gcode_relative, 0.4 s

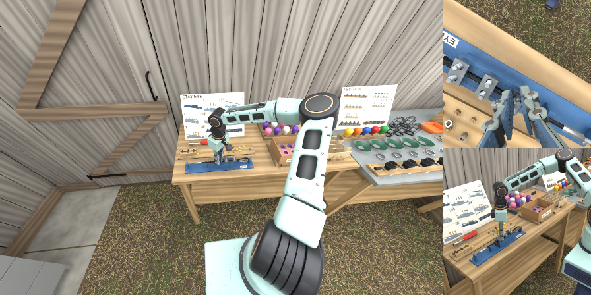R 513 82 81, 0 1 -100, -71 71 0, 12. Base. Camera -1 126 724, 68 -8 -73, -12 -99 0

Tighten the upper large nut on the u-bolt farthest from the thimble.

G91 G1 X-1.2 Y1.2 Z0.0 A0.0 B0.0 C-14.4 S0.0
